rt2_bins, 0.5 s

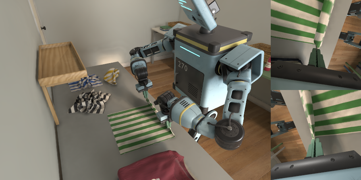R 286 -159 909, -19 1 -98, 98 1 -19, 2. L 295 155 911, -19 0 -98, -98 0 19, 2. Base. Camera 735 693 1611, -33 -76 -56, -92 39 0

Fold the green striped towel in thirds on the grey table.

0 169 128 98 127 153 129 254 170 127 98 128 154 128 255 128 128 128
